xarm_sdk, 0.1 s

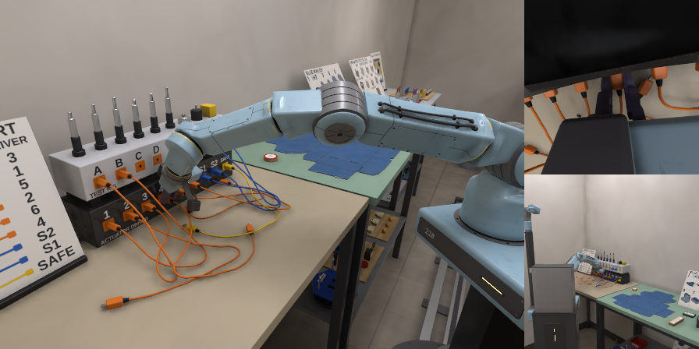R 802 -267 915, 35 -38 -86, -73 -68 0, 15. Base. Camera 733 525 1325, -20 -89 -41, -98 22 1
arm.set_servo_cartesian([801.8, -266.6, 914.6, 179.9, -31.0, -46.7])
arm.set_gripper_position(173)
base.move(0.0, 0.0, 0.0)

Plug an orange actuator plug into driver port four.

arm.set_servo_cartesian([808.7, -273.5, 913.6, 180.1, -31.4, -46.4])
arm.set_gripper_position(4)
